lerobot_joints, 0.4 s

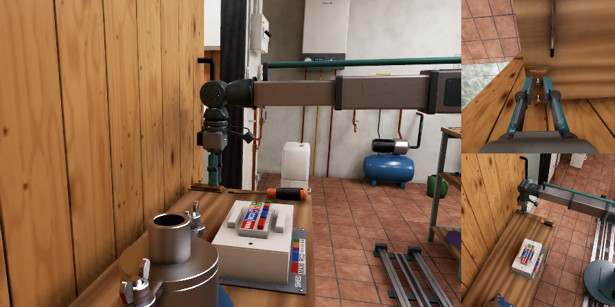R joints 1 88 176 176 0 -88 0, 862 -21 33, 0 0 -100, 3 100 0, 20. Torso joints 602. Camera 629 918 309, 19 -96 -21, -98 -20 2
{"j1.pos": 1.5, "j2.pos": 87.8, "j3.pos": 175.9, "j4.pos": 175.9, "j5.pos": -0.1, "j6.pos": -87.6, "j7.pos": 0.0, "grip.pos": 21, "t1.pos": 602.3}

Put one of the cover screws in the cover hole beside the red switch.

{"j1.pos": 1.6, "j2.pos": 87.8, "j3.pos": 176.5, "j4.pos": 176.5, "j5.pos": 0.3, "j6.pos": -87.9, "j7.pos": -0.1, "grip.pos": 1, "t1.pos": 602.2}
